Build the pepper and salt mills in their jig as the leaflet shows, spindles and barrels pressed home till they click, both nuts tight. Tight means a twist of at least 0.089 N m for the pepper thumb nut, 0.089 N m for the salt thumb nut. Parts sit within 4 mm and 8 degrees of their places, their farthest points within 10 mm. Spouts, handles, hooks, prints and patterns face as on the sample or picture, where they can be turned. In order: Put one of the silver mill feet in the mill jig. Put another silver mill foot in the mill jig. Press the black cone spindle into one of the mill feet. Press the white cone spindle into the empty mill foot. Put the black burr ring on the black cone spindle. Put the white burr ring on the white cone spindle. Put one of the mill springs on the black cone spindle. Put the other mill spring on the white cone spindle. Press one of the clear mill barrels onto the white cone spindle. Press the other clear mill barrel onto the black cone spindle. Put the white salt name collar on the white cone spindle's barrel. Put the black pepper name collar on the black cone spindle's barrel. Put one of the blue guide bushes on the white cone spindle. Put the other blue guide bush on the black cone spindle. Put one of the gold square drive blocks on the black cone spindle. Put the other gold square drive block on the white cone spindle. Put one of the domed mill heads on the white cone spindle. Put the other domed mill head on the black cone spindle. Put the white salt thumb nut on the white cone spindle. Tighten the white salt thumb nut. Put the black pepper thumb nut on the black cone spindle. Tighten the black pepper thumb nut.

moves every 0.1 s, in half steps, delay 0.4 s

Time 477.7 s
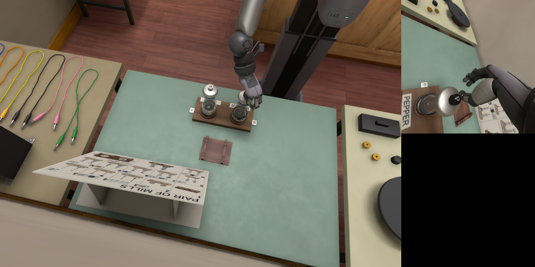C567 R546676360500600500546500411020t510528602i520561606m505560605r492534555e556590435

R515498513t507494501
R519498508t508497501
R520498502t508500500
R520498498t508504500
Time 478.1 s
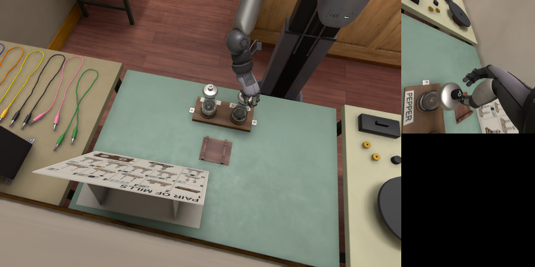C567 R545676362500600500546500411030t505518604i520561606m505560605r492534555e556589436

R515498492t506506500
R512498487t504509499
R507498483t501510499
R501498484t499511499
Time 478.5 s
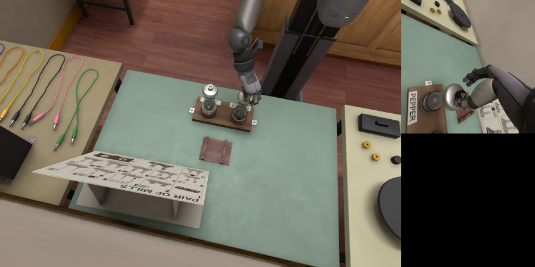C567 R546676364500600500546500411038t511510605i520561606m505560605r492534555e556588438

R495498484t497510499
R487498488t494509499
R482500490t493505499
R480500498t491502499
